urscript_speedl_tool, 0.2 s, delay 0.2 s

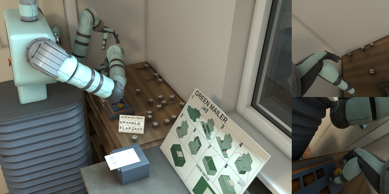R -228 864 1475, 0 100 0, -80 0 60, 30, tips 13 9 104, 13 67 105, 5 36 62. L -183 708 1579, 10 99 -5, -67 3 -74, 81, tips 12 10 103, 20 -89 104, 5 -89 105. Base. Camera 933, 0 55 84, 100 0 0

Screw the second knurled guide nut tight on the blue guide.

speedl(in_tool([-0.048, 0.059, -0.003, 0.00, 0.00, 0.00]), a=5) # right
rq_move(169) # right
set_thumb([0.001, 0.005, 0.000]) # right
set_index([0.000, 0.000, 0.000]) # right
set_middle([0.000, 0.000, 0.000]) # right
speedl(in_tool([0.000, 0.002, -0.001, 0.00, 0.00, 0.00]), a=5) # left
rq_move(0) # left
set_thumb([0.000, 0.000, 0.000]) # left
set_index([0.000, 0.000, 0.000]) # left
set_middle([0.000, 0.000, 0.000]) # left
set_base([0.000, 0.000, 0.00])
